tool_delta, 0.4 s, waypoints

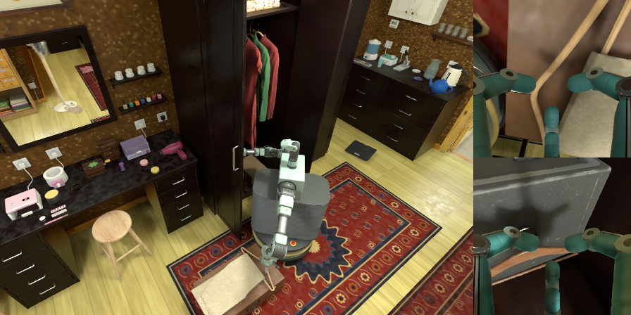R -108 1805 1902, -54 83 12, -84 -54 -7, 32, tips 0 -25 132, 20 12 131, -20 12 131. L 231 2016 1014, 5 100 2, -21 3 -98, 40, tips 0 28 133, 24 -14 132, -24 -14 133. Camera 2275, 0 67 75, 100 0 0

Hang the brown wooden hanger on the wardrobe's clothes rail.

R445487529547503505499t500500501i500500501m500500501 L499501510500500500501t500500500i500500500m500500500
